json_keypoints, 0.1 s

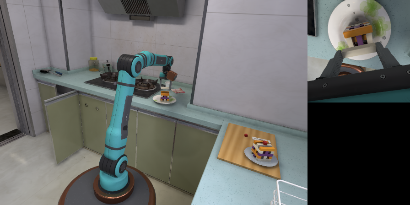R 774 -40 515, 0 0 -100, 41 -91 0, 72. Base. Camera -697 -561 1030, 85 36 -39, 41 -91 6
{"arm": {"points": [774.0, -39.8, 634.6, 755.5, 2.0, 514.5, 792.8, -81.6, 514.6]}, "base": [0.0, 0.0, 0.000]}

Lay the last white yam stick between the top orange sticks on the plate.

{"arm": {"points": [774.1, -40.7, 631.8, 755.9, 0.4, 511.8, 792.6, -81.8, 511.8]}, "base": [-0.1, 0.0, 0.000]}
